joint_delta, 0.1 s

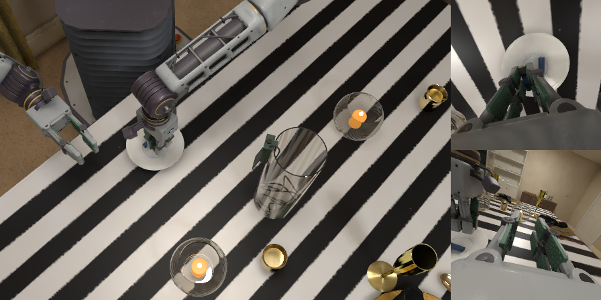R joints 114 46 -132 119 -47 -33 -35, 630 -23 144, 70 71 -4, 71 -70 2, 30. L joints -60 145 58 99 112 -74 12, 573 143 65, 1 0 -100, -66 -75 0, 13. Torso joints 144. Camera 1092 209 1162, -41 8 -91, 2 100 8

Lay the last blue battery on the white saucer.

L489502504503491505426495
